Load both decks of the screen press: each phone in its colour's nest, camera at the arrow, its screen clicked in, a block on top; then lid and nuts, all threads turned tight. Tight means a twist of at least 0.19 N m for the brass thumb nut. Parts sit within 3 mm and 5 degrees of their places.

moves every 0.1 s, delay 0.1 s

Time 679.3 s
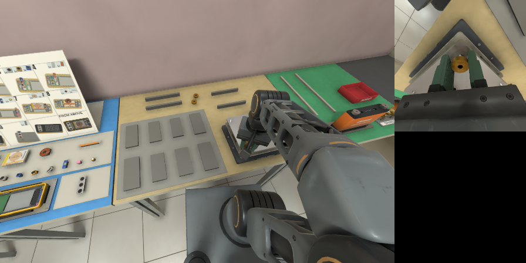C554 R544615320500600501406500533026e537538240 E496554

R500506500
R500506500500502500500
R500504500500512500500
R500502500500526500500
R500502500500541500500
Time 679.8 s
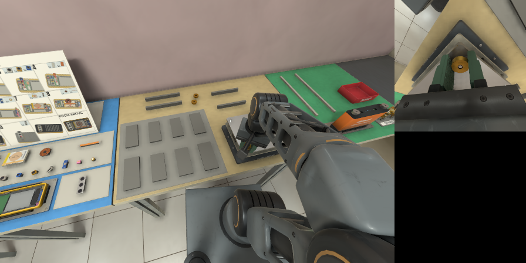C554 R544617320500600501410500544026e537538241 E496554

R500502500500551500500
R500502500500557500500
R500502500500559500500
R500502500500558500500
R500502499500558500500
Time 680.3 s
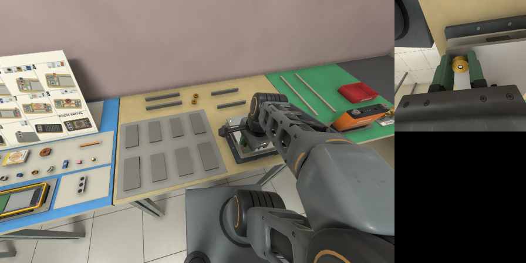C554 R544617320500600501481499598026e538538241 E496554

R500502499500558500500
R500502499500559500500
R500502499500559500500
R500502499499558500500
R500502499499558500500
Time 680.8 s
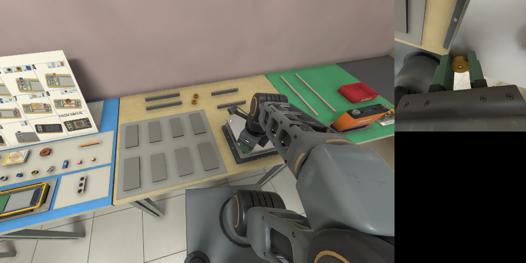C554 R544617321500600501574499567026e537538241 E496554

R500502499499558500500
R499502499500558500500
R499502498500559500500
R499502498500558500500
R499502498499558500500
